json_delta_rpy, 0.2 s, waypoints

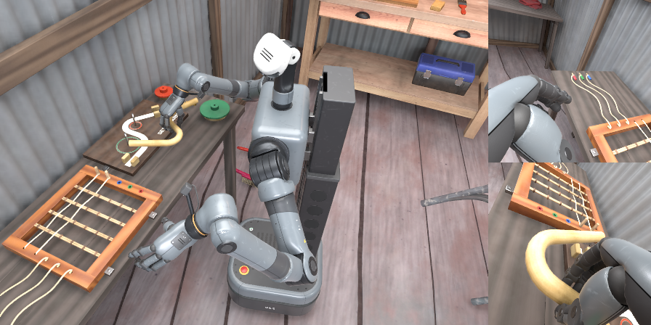R 476 -124 125, -1 0 -100, 67 74 -1, 20, tips 16 29 123, 25 65 124, 6 65 124, -13 42 57. L 335 480 277, 70 -35 -63, -36 -93 12, 96, tips 17 13 122, 29 -106 123, 6 -107 125, -18 -107 121. Base. Camera 26 932 1077, 11 -68 -72, -99 -16 1

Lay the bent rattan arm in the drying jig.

{"right": {"position": {"x": 12.2, "y": -2.9, "z": 0.9}, "rotation": {"roll": -0.2, "pitch": -0.5, "yaw": -9.5}, "grip": 0.05, "thumb": {"thumb_x": 3.4, "thumb_y": 26.9, "thumb_z": -9.7}, "index": {"index_x": -0.9, "index_y": -14.3, "index_z": -4.7}, "middle": {"middle_x": 0.0, "middle_y": -13.8, "middle_z": -5.9}, "ring": {"ring_x": 0.2, "ring_y": -0.7, "ring_z": 0.4}}, "left": {"position": {"x": -0.3, "y": 0.0, "z": 0.0}}}
